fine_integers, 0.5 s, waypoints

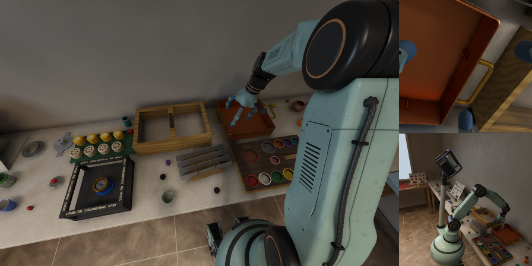R 486 -56 133, 1 23 -97, 10 97 23, 107, tips 0 -62 147, 53 31 147, -53 31 147. Base. Head -10 55. Camera 44 197 674, 57 -10 -82, -17 -98 0
48572,-5582,13330,-1511,-31105,-3709,10746,0,-6204,14716,5322,3079,14675,-5347,3071,14687,0,0,0,-1745,9587

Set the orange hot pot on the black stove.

54851,-25065,11188,-7,-30989,-4406,10784,0,-6222,14714,5353,3098,14672,-5330,3118,14676,0,8,0,-1725,9595
